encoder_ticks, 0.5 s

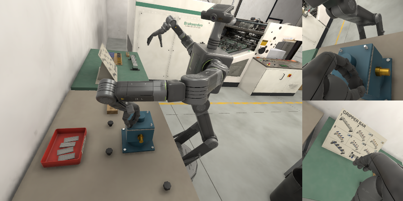R joints 127 91 -89 125 -90 91 -146, 333 -385 365, 0 0 -100, 100 0 0, 96, tips 15 -12 123, 21 106 124, 4 106 125, -13 107 122, -28 104 102. L joints 100 58 -112 59 130 -105 -129, 422 438 179, 0 -1 -100, 65 76 -1, 20, tips 25 -30 123, 24 -67 125, 4 -63 124, -11 -43 56, -22 -42 51. Torso joints 391. Base. Camera 373 945 641, -5 -84 -54, -99 -2 13
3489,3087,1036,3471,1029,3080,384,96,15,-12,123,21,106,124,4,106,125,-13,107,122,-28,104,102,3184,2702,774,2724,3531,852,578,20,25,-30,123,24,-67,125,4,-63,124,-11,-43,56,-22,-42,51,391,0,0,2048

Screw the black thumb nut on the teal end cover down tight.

3490,3087,1037,3471,1029,3081,384,96,15,-12,123,21,106,124,4,106,125,-13,107,122,-28,104,102,3200,2737,759,2752,3566,912,680,22,25,-29,123,24,-68,125,4,-64,124,-11,-43,56,-22,-42,51,391,0,0,2048
